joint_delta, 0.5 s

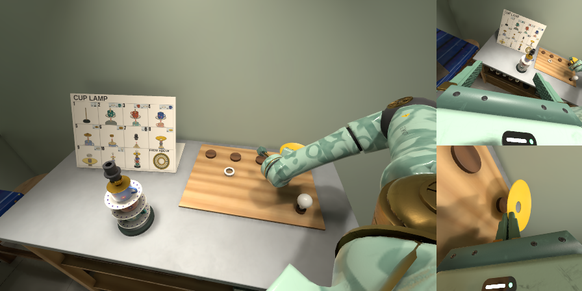R joints 80 78 -120 111 50 -106 -99, 364 -588 84, 22 -82 -53, 14 -51 85, 1. L joints 20 80 32 139 -104 85 -5, 385 278 469, 70 -48 -53, -56 -83 0, 110. Torso joints 332. Base. Head -39 40. Camera 134 -54 598, 59 -48 -64, -63 -78 0

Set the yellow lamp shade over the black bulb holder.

R561409536619783185701499 L500500500500500501499500 B500500500
